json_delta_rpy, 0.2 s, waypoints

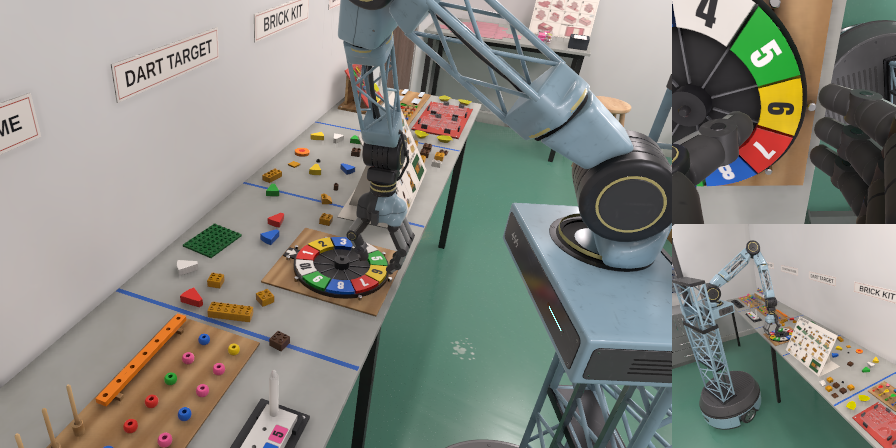R 368 -347 65, -5 4 -100, -94 34 6, 53, tips 0 -39 176, 30 37 178, 0 37 178, -30 37 178. Base. Camera 521 734 826, -3 -85 -53, -100 0 6

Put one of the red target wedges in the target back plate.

{"arm": {"position": {"x": -0.7, "y": -0.3, "z": 12.0}, "rotation": {"roll": 0.1, "pitch": 0.1, "yaw": 0.0}, "thumb": {"thumb_x": 0.0, "thumb_y": -0.4, "thumb_z": -0.2}, "index": {"index_x": 0.0, "index_y": 0.2, "index_z": -0.1}, "middle": {"middle_x": 0.0, "middle_y": 0.3, "middle_z": -0.1}, "ring": {"ring_x": 0.0, "ring_y": 0.6, "ring_z": -0.2}}, "base": {"forward": 0.2, "left": 0.0, "turn_left": 0.0}}
